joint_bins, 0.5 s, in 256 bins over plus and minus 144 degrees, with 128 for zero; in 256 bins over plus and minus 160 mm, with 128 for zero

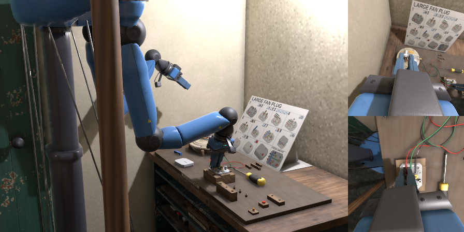R joints 0 4 100 21 -106 -91, 448 -142 87, -4 34 -94, 99 11 -1, 11. L joints 7 2 142 6 -95 -4, 515 250 348, 76 0 -65, 0 -100 0, 15. Torso joints 832. Base. Camera -318 -1448 638, 40 89 -23, 91 -41 -2

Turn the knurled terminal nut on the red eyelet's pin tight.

123 119 137 119 144 182 18 128 128 128 128 128 128 40 128 128 128 128
